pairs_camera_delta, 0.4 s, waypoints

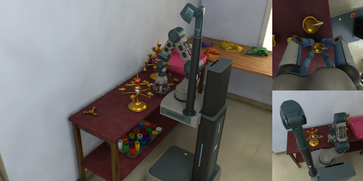R 206 12 2418, 0 86 51, -13 51 -85, 37, tips 0 -28 157, 28 0 157, 0 28 157, -27 0 158. Base. Camera 1273, 0 -86 -51

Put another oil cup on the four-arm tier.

position x=-2 y=-36 z=-31 rotation rx=-0.5 ry=+0.5 rz=+0.3 grip=-16 thumb thumb_x=+0 thumb_y=+8 thumb_z=-4 index index_x=-14 index_y=+0 index_z=-6 middle middle_x=+0 middle_y=-13 middle_z=-5 ring ring_x=+13 ring_y=+0 ring_z=-7 | base forward=+0 left=+0 turn_left=+0.0
